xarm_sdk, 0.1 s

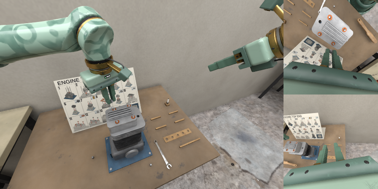R 494 -235 413, 60 40 -70, 57 -82 2, 22. L 453 112 306, 3 1 -100, -69 73 -1, 10. Base. Head 0 41. Camera 181 0 567, 75 0 -66, 0 -100 0
right.set_servo_cartesian([493.5, -235.3, 413.4, 178.6, -45.9, 35.7])
right.set_gripper_position(170)
left.set_servo_cartesian([453.3, 112.3, 305.6, -179.2, 1.8, -136.5])
left.set_gripper_position(78)
base.move(0.0, 0.0, 0.0)
head.move(0.1, 41.4)

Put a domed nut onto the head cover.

right.set_servo_cartesian([493.4, -235.2, 413.6, 178.5, -45.9, 35.7])
left.set_servo_cartesian([444.4, 107.4, 308.2, -179.6, 0.5, -141.8])
left.set_gripper_position(0)
base.move(-0.2, 0.0, 0.0)
